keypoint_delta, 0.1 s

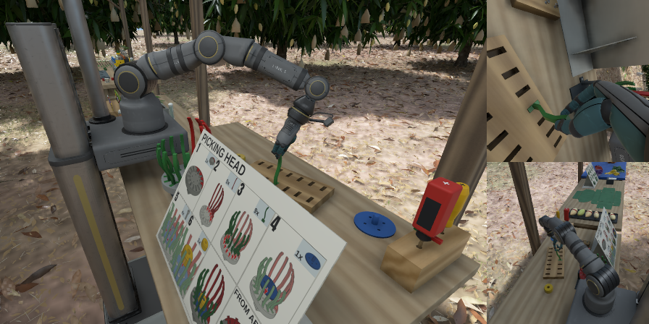R 112 352 730, -13 91 40, -68 21 -70, 0, tips 12 30 105, 13 50 105, 5 36 62. Base. Camera 479, 0 46 89, 100 0 0

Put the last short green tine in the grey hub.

R500500500t500506500i500495500m500500499 B500500500
